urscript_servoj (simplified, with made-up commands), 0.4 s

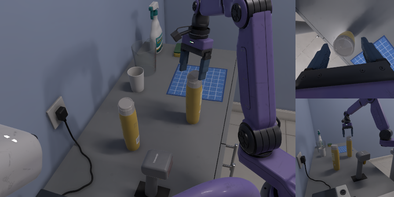R joints -13 26 21 94 11 76 61, 476 -3 236, -13 22 -97, 97 24 -8, 78. Camera -153 422 780, 70 -28 -66, -43 -90 -8
servoj([-0.2333, 0.4487, 0.3598, 1.6426, 0.1953, 1.3224, 1.0613])
rq_move(44)

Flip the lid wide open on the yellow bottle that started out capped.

servoj([-0.1505, 0.5699, 0.3483, 1.7981, 0.6007, 1.2845, 1.0230])
rq_move(63)
